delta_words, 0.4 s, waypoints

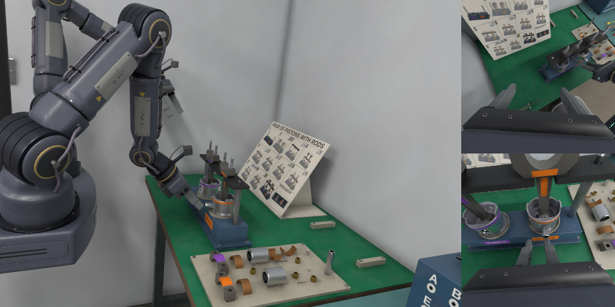R -58 403 925, 66 71 25, 35 0 -94, 24. L -184 186 1219, 56 82 -12, -21 0 -98, 92. Base. Camera 484, 3 25 97, 100 -10 0

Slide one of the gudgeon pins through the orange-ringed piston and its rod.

R right 8 up 1 away 4 tipaway 0 L near 1 tipaway 0 B500500500
